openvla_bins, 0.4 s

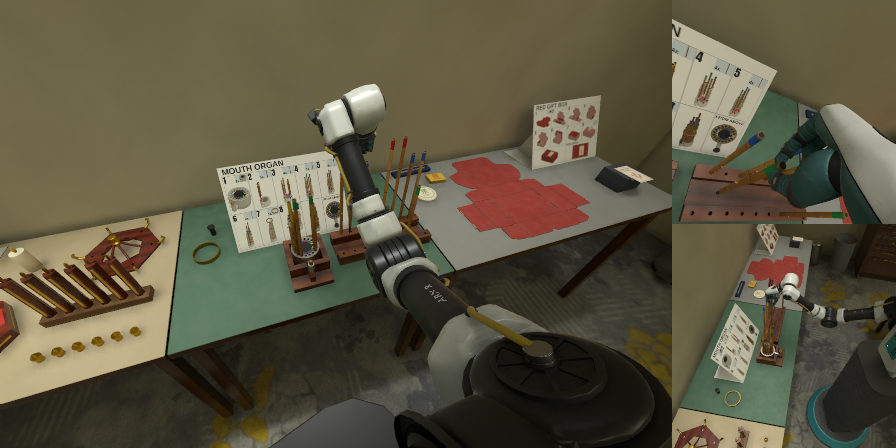R 45 -162 750, 0 72 70, 4 -70 72, 1, tips 15 35 124, 16 56 125, 7 45 63, -10 43 56, -22 42 51. Base. Head -32 44. Camera 762, 0 -72 -70

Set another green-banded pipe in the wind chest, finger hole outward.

73 127 129 128 190 189 0 128 128 128 128 128 128 128 128 128 128 128 128 128 128 128 128 128 128 128 128
